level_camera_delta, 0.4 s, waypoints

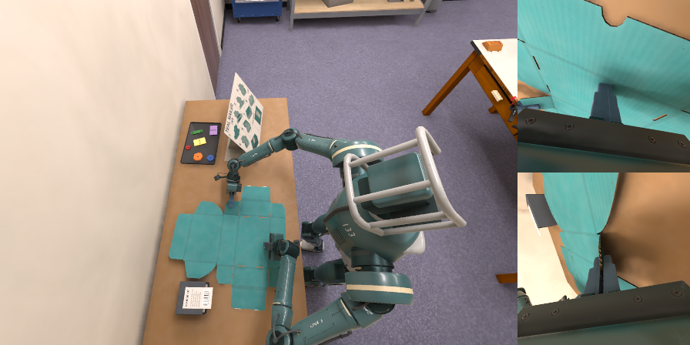R -172 1100 394, -12 60 -79, -6 79 61, 3. L 3 1117 207, -44 86 27, -7 26 -96, 0. Base. Camera 1135, -3 88 47, 100 3 0

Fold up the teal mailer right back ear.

R521485501497479554501 L503515500500500499500 B500500500
